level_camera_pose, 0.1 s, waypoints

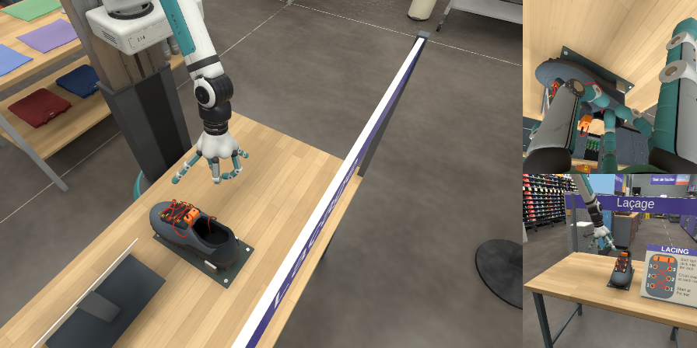R -116 653 486, -3 97 -26, 59 -19 -79, 14, tips 0 -15 133, 111 -36 131, 9 12 132, -9 12 133, -112 -36 130. Base. Camera 849, 0 80 61, 100 0 0
R471663372497597474559481421014t500500500i500500500m500500500r500500500l500500500 B500500500

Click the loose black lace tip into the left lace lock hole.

R471669361465572439582492444014i503499498r499500500
